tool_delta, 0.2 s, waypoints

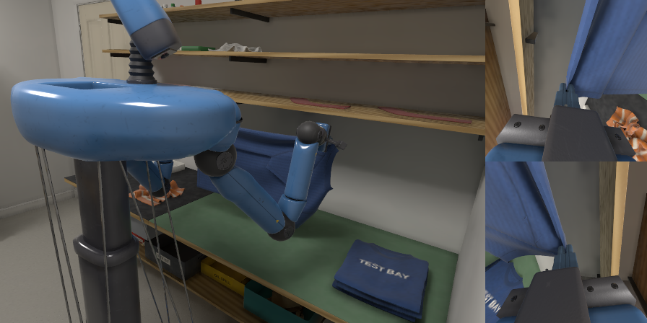R 332 262 1155, 51 28 81, 15 -96 24, 3. L -200 262 1493, 52 27 81, -15 96 -23, 4. Base. Camera 758, 1 30 96, 100 -4 0

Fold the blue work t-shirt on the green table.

R500537487487499500497 L500462487512500500496 B500500500
